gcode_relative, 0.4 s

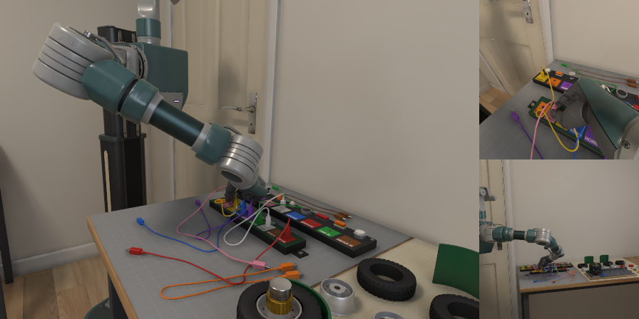R 437 -106 38, -59 20 -78, 24 97 6, 0, tips 20 39 124, 16 57 126, 7 45 62, -10 43 56, -22 42 50. Base. Camera 810 -708 293, -50 84 -21, 86 52 3

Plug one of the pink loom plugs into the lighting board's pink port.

G91 G1 X-1.1 Y0.7 Z8.2
